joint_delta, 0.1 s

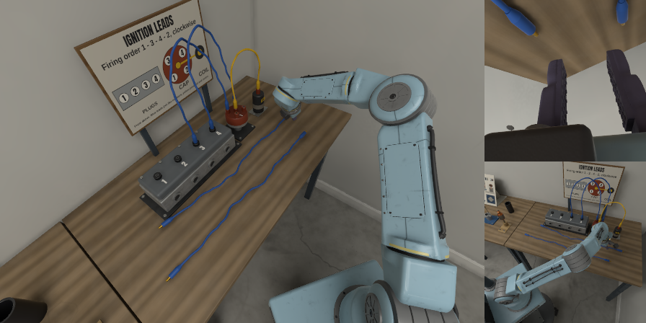R joints 29 58 48 79 -95 70 -85, 726 -102 108, 30 -34 -89, 93 33 19, 32. Torso joints 494. Base. Camera 123 258 711, 60 -13 -79, -29 -95 -6

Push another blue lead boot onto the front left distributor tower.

R497486462555425490528500 B500500500
